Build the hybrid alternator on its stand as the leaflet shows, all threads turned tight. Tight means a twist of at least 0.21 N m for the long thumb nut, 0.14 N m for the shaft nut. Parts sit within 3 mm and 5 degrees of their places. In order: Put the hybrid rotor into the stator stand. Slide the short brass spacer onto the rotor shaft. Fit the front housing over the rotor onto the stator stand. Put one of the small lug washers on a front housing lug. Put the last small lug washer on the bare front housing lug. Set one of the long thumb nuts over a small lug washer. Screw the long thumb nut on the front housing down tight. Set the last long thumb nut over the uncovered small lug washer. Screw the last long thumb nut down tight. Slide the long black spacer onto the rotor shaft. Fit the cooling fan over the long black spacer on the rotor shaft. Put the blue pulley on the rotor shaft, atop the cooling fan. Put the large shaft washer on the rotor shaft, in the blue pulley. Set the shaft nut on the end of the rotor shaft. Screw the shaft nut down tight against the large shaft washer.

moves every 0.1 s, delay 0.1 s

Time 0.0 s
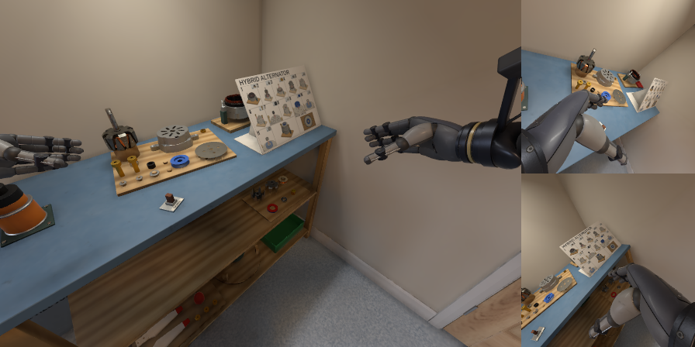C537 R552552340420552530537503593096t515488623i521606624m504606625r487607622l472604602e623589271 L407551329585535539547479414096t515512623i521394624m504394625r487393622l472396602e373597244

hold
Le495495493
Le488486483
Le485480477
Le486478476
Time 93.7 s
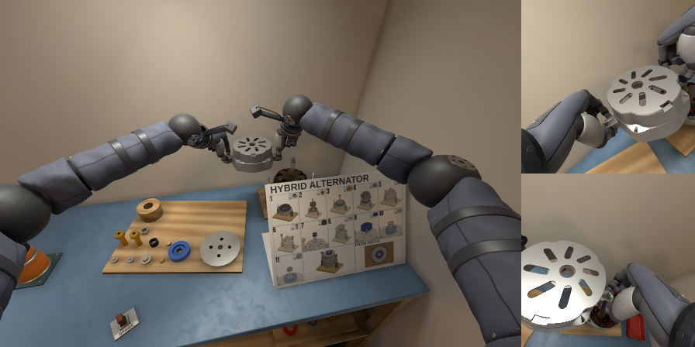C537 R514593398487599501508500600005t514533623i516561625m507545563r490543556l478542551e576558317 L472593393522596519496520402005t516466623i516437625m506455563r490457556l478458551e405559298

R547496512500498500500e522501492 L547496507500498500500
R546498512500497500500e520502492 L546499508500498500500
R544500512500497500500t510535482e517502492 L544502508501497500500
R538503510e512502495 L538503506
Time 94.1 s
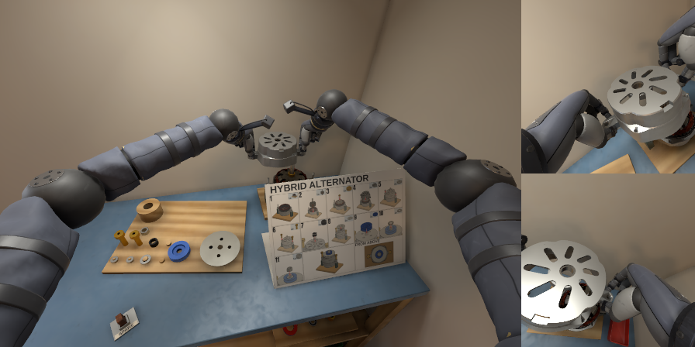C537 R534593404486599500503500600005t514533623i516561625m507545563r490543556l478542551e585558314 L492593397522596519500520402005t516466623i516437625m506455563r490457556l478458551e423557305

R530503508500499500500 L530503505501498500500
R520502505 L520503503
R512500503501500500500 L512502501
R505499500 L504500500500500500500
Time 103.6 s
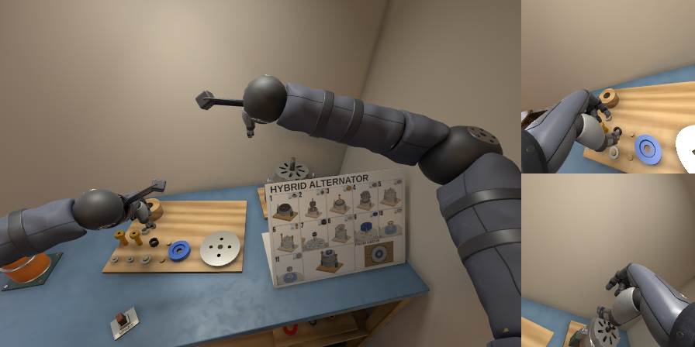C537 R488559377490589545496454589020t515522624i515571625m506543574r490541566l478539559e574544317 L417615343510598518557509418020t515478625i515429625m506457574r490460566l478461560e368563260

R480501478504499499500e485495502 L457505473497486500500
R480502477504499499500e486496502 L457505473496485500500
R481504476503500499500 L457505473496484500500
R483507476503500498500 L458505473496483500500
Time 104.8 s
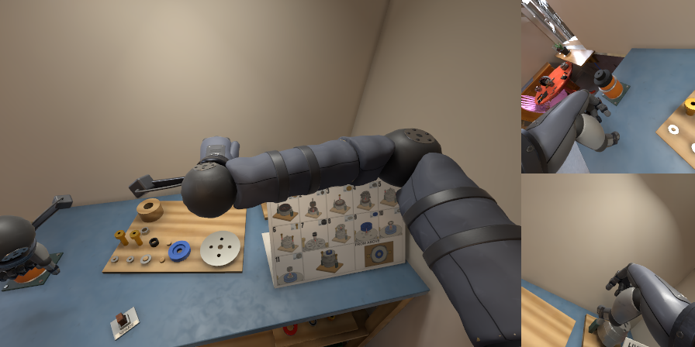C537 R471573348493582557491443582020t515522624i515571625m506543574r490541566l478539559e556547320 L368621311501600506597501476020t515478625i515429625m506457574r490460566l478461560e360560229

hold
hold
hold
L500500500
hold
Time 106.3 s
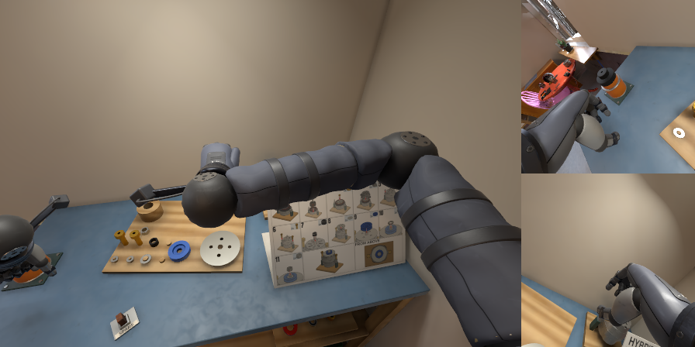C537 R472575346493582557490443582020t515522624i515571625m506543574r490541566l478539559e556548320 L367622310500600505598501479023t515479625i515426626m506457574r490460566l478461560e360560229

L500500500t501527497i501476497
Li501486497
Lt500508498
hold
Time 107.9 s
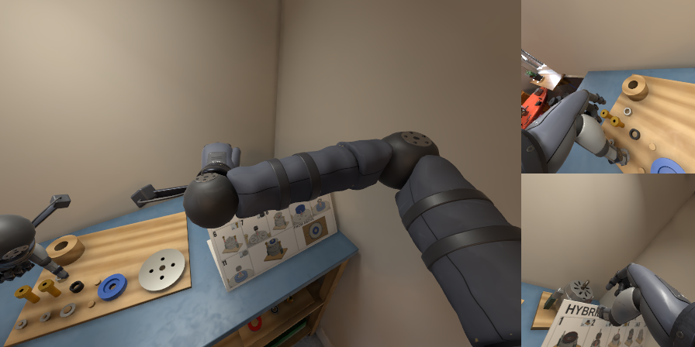C537 R472575347493582557490442581020t515522624i515571625m506543574r490541566l478539559e554548321 L367622311500600505598501479072t515513623i515394624m506457574r490460566l478461560e360560227

R497500499 L498500498
hold
hold
hold
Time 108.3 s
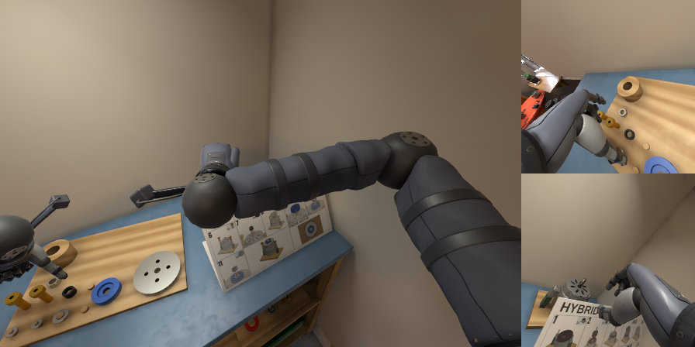C537 R472575347493582557490442581020t515522624i515571625m506543574r490541566l478539559e556548320 L367622311501600505598501479072t515513623i515394624m506457574r490460566l478461560e360560229

hold
L495503494500499500500t500489502i500511502
L488507486499497500500t500484501i500518498
L482511478499495500500t500483498i500516497
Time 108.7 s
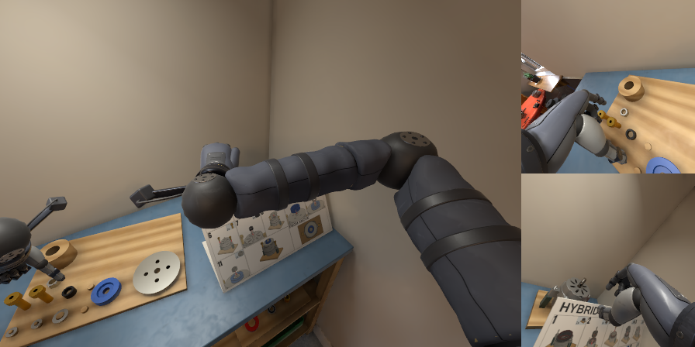C537 R471575347493582557490442581020t515522624i515571625m506543574r490541566l478539559e555548320 L365623308500600505598501480064t515508624i515400625m506457574r490460566l478461560e360560227

L479515473499494500500t500487492i500513488
L479518471499493500500t501487484i501512485
L480520471498492500500t501490485i501511487
L482523472498492500500t501489490i501510494
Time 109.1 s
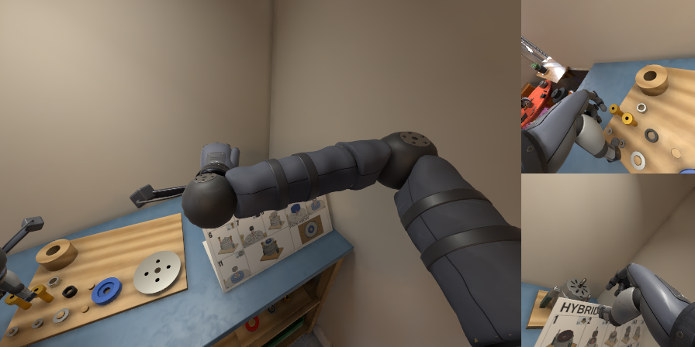C537 R471575347493582557490442581020t515522624i515571625m506543574r490541566l478539559e556548320 L356630297500600503600500490033t516488613i516422611m506457574r490460566l478461560e360559219

L486524475498492500500t499496498i499499500
L492520484499493500500t500490497i501507497m500500498r500499498l501500498
L498516492499495501500t500496499i500503499m500500501r500499500l501500500
L501509497t501497499m500500501
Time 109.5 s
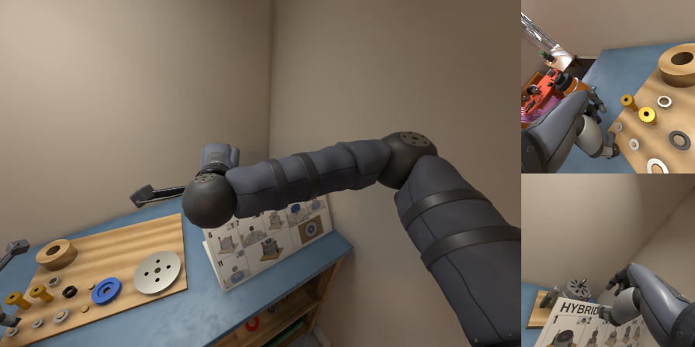C537 R472575347493582557490442581020t515522624i515571625m506543574r490541566l478539559e556548320 L351639288500600501600500501021t516478607i517428607m506457573r490460565l479461559e361558215

Li500500501m500500501r500500501l500500501
Lt501500500
Lt500496499i501508498m500500498r500500499l500500499
L500501500t500501500i500501500m500499500r500501500l500501500
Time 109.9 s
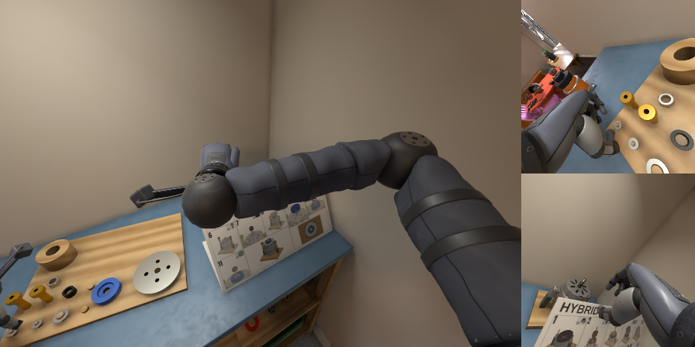C537 R471575347493582557490442581020t515522624i515571625m506543574r490541566l478539559e556548320 L351641287499600500600501502018t517477606i517430607m506457574r490459566l479461560e360558216

L500507499500500499500t500500501m500500501l500501500
L500513499t500501500i499496501m500500501r500500501
L499516499
L500516500l500499500
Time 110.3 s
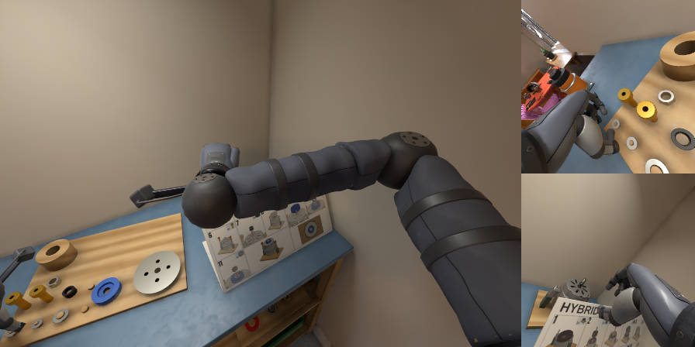C537 R471575347493582557490442581020t515522624i515571625m506543574r490541566l478539559e556548320 L351645287500600500600500502017t517476606i517431607m506456574r490460566l479462560e360559217

L500515500
L500512499
L501507499
hold
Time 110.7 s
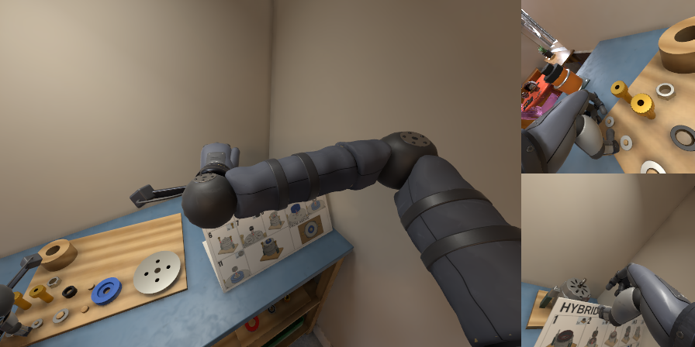C537 R471575347493582557490442581020t515522624i515571625m506543574r490541566l478539559e556548320 L351651286500600500600500502018t517476606i517430607m506456574r490460566l478461560e360560220

L500500500
hold
Lt500496500i500504500
Li501505500
hold
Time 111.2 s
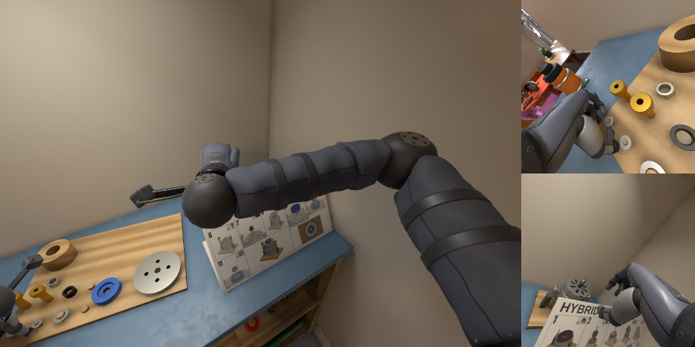C537 R471575347493582557490442581020t515522624i515571625m506543574r490541566l478539559e556548320 L351651286500600500600500502015t517474606i517432608m506456574r490460566l478461560e360561220

Lt501497500i501505500
Li500505500
Li500505500
Lt500498500i500505500
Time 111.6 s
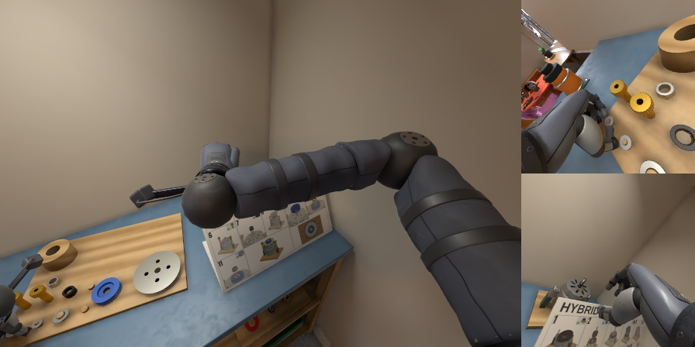C537 R471575347493582557490442581020t515522624i515571625m506543574r490541566l478539559e556548320 L351651286500600500600500502008t518471606i518438608m506457574r490460566l478461560e360561220

Lt500497500i500499500
Lt500496501i500499500
Lt500501500i500501499
Lt500499499i501505498m500500499r500500498l501500499
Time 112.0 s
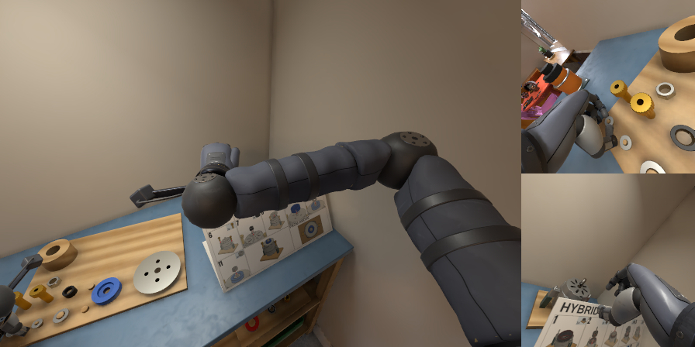C537 R471575347493582557490442581020t515522624i515571625m506543574r490541566l478539559e556548320 L351651286500600500600500502006t518468607i518437608m506457574r490460566l478461560e360561220

L500500500t500499498i501506498m500500497r500500497l501500497
Lt500497498r500500497
Lm500500497r500500497
Lm500500497r500500497l500500498
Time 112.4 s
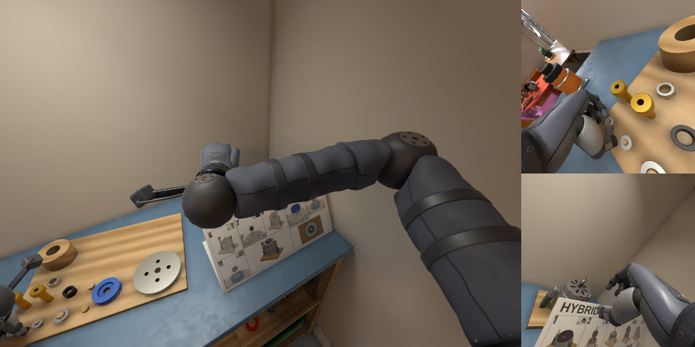C537 R472575347493582557490442581020t515522624i515571625m506543574r490541566l478539559e556548320 L351651286500600500600500502006t518469606i518439608m506456571r490460564l479461557e360561220

Lm500500497r500500497l500500498
Lm500500497r500500497l500499498
L500499500m500500497r500500497l501499498
L500493500
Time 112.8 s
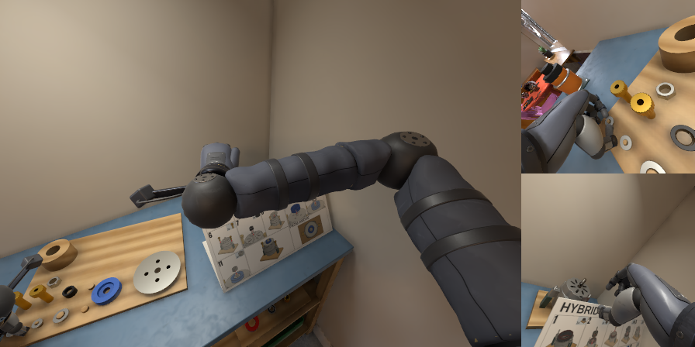C537 R471575347493582557490442581020t515522624i515571625m506543574r490541566l478539559e556548320 L351651286500600500600500502006t518468606i518439608m506456568r490460560l479460555e360561220

L501485501t500498499m500500497r500499498l500499498
L507478504500501500500
L514474508t500497499i501505498m500499498
L523473517500502500500t500497499i500503499r500499499
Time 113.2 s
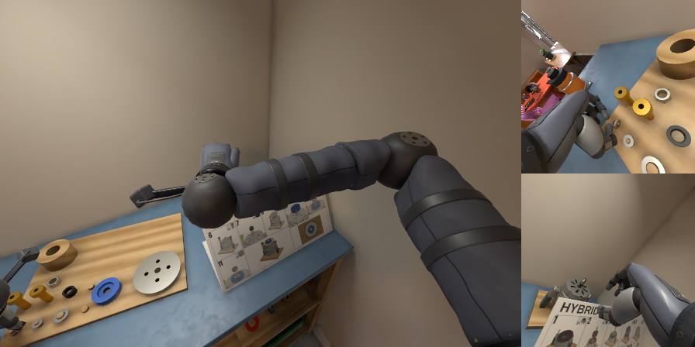C537 R471575347493582557490442581020t515522624i515571625m506543574r490541566l478539559e556548320 L353644288500600501600500501002t518467605i519443606m506456565r490459558l478459553e360559218

L530475527500504500500t500498501i500501502m500500510r500501508l500502507
L533480532499505500500t500497501i500503502
L533484534499505500500t500497501
L531487533500505500500t500496501i501505500e503505537
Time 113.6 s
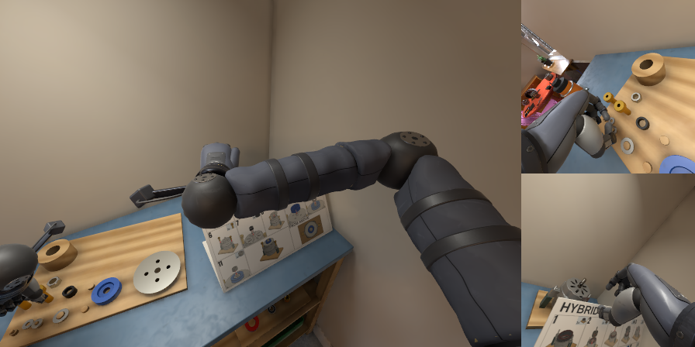C537 R471575347493582557490442581020t515522624i515571625m506543574r490541566l478539559e556548320 L366633300500600500600500495000t518464606i519445608m506457573r490460565l478461559e360561226

L519492520
L506498506500501500500t499496500i500502500
L500501499t500496500
Lt500498498i500503498
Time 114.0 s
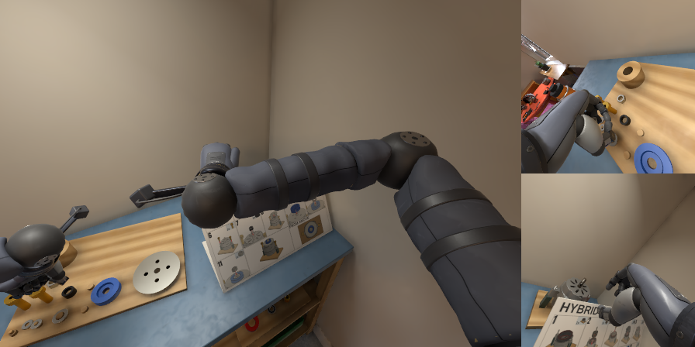C537 R471575347493582557490442581020t515522624i515571625m506543574r490541566l478539559e555548320 L373631307500600500600500492000t517460607i519448608m506456574r490460566l478461559e361563236

Lt501498498m500500497r500499498l501500498
Lr500500497
Lt502497499i500501500r500500498
Lt517490501i498485509m500503509r500501502
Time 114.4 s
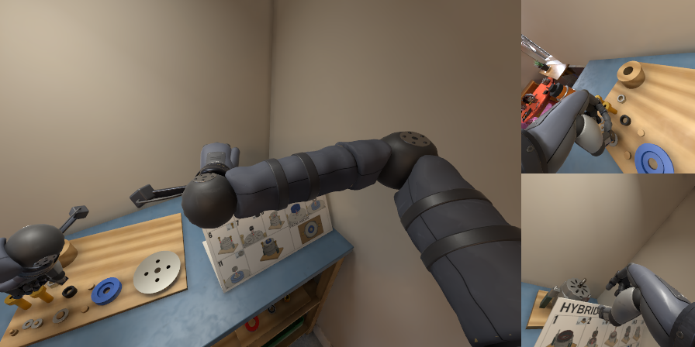C537 R471575347493582557490442581020t515522624i515571625m506543574r490541566l478539559e556548320 L373631307500600500600500492000t518460606i519449608m507456572r490460564l479461558e361563236

Lt535476496i498450512m498482542r499498527l500501509
Lt542462485i503422497m495432552r495463555l495488536
Lt530455474i505426480m498397525r491410541l486450545
Lt504455469i508459482m500407490r493402511l480421522
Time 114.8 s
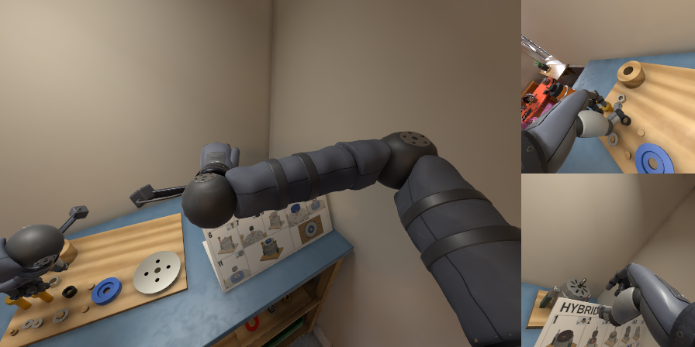C537 R471575347493582557490442581020t515522624i515571625m506543574r490541566l478539559e556548320 L373631307500600500600500492014t558433601i518387617m503421624r488447607l479459581e361563236

Lt492469477i506487490l484429494
Lt494487490i504500500m501485487l493466486
Lt497503502i497517514m500513509r501501500l500491493
Lt496520512i491547525m499557521r502538516l501511507
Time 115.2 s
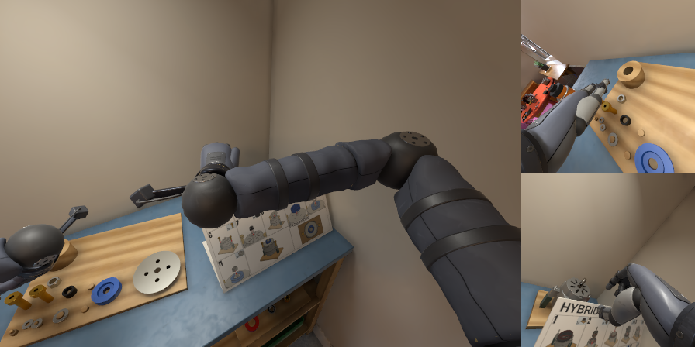C537 R471575347493582557490442581020t515522624i515571625m506543574r490541566l478539559e556548320 L373631307500600500600500492026t558397574i525363603m504349604r482361604l460383591e361563236

Lt486534513i492575523m501596497r505584502l508548512
Lt474545505i496573509m502589464r507589467l515575487
Lt470541495i500548498m502551450r506559448l515564462
Lt478528496i501519496r503519458l513531458
